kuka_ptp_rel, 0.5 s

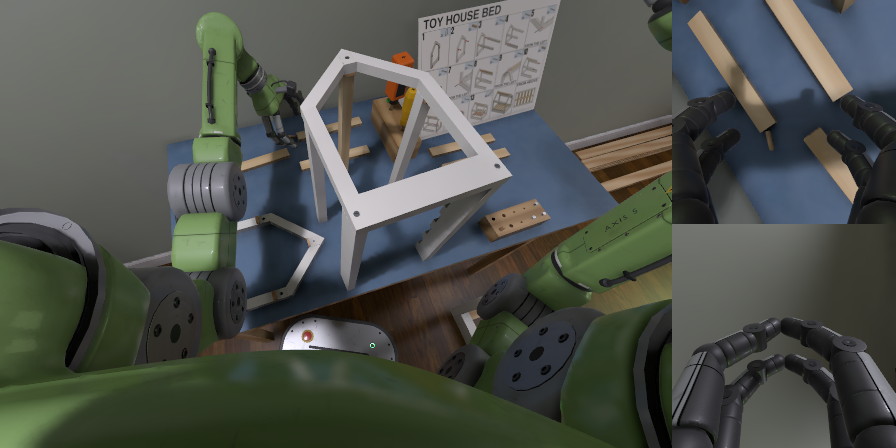R joints 37 -7 68 101 106 -67 -3, 468 -220 571, 66 56 50, -38 -33 87, 0, tips 19 -9 146, 18 4 146, -18 7 146, -18 -6 145. L joints 11 19 70 20 74 -131 32, 628 189 93, 12 -42 -90, -96 16 -21, 89, tips 19 55 147, 18 -49 147, -18 -49 146, -18 50 147. Torso joints 561. Base. Camera 95 8 627, 43 6 -90, 13 -99 0

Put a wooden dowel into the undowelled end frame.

L: PTP_REL {A1 -0.87, A2 0.56, A3 -2.86, A4 5.99, A5 0.37, A6 -8.33, A7 -26.92}
L: GRIP(52.5)
L: SET_thumb({thumb_x 0.0, thumb_y -13.4, thumb_z -6.8})
L: SET_index({index_x 0.0, index_y 18.0, index_z -16.2})
L: SET_middle({middle_x 0.0, middle_y 18.1, middle_z -14.8})
L: SET_ring({ring_x 0.0, ring_y -17.5, ring_z -16.5})
